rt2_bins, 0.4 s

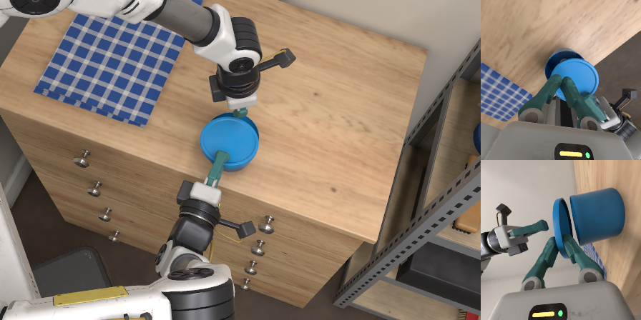R 491 13 96, 71 71 0, 0 0 -100, 2. L 552 74 143, 9 -2 -100, -24 -97 0, 0. Camera 275 -356 1078, 23 33 -91, 90 -43 7

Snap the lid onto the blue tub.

0 128 128 120 128 128 128 189 128 128 128 128 128 128 253
